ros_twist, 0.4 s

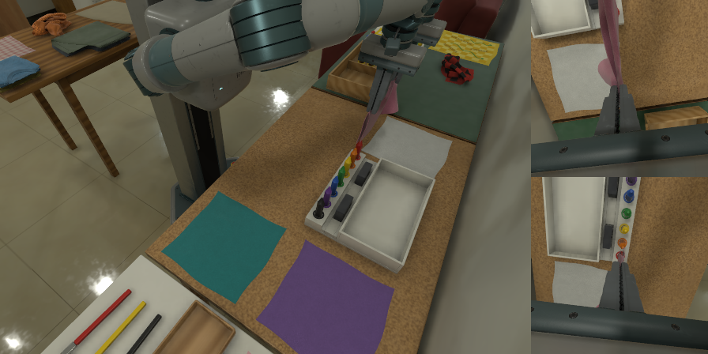R 567 30 252, 0 0 -100, -100 1 0, 2. L 571 220 244, -1 0 -100, -100 2 1, 3. Base. Camera 685 -657 711, -36 55 -76, 83 55 0

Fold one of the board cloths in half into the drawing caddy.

right_twist: {linear: {x: 0.154, y: -0.127, z: 0.000}, angular: {x: 0.01, y: -0.01, z: 0.03}}
right_gripper: {position: 0.000}
left_twist: {linear: {x: 0.147, y: -0.128, z: 0.001}, angular: {x: 0.02, y: -0.01, z: 0.02}}
left_gripper: {position: 0.001}
cmd_vel: {linear: {x: 0.000, y: 0.000}, angular: {z: 0.000}}
